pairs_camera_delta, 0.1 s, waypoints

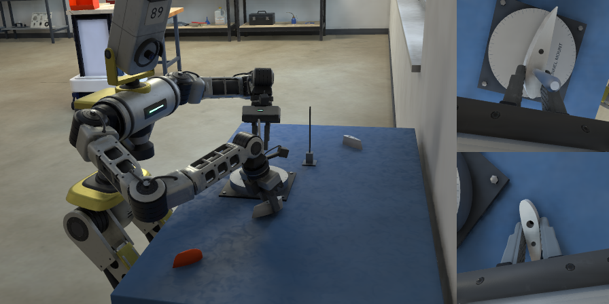R 118 144 1457, 33 77 54, 62 25 -74, 20. L 97 -17 1627, -3 100 -4, -98 -3 21, 23. Base. Camera 681, -5 -93 -36

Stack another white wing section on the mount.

R: position x=-1 y=-24 z=-9 rotation rx=+0.0 ry=+0.0 rz=-0.4 grip=-20 | L: position x=+1 y=+1 z=+1 rotation rx=+0.5 ry=-0.3 rz=+0.4 grip=-22 | base forward=+0 left=+0 turn_left=+0.0
